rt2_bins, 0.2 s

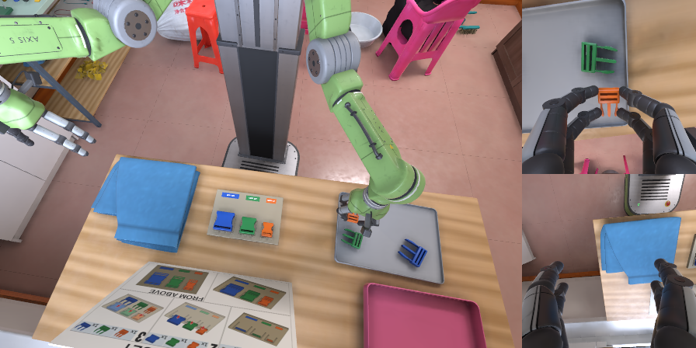R 399 -395 257, 0 0 -100, 0 100 0, 126, tips 18 -74 147, 18 74 147, -18 74 147, -18 -74 147. L 372 379 50, 0 1 -100, -13 -99 -1, 27, tips 18 21 146, 18 -23 146, -18 -18 145, -18 20 146. Base. Camera 603 161 733, -41 -10 -91, -21 98 -2

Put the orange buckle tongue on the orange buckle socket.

0 128 128 128 128 128 128 0 128 128 128 128 128 128 128 128 128 128 128 128 130 111 137 127 127 78 230 128 128 128 128 128 128 128 128 128 128 128 128 128 128 128
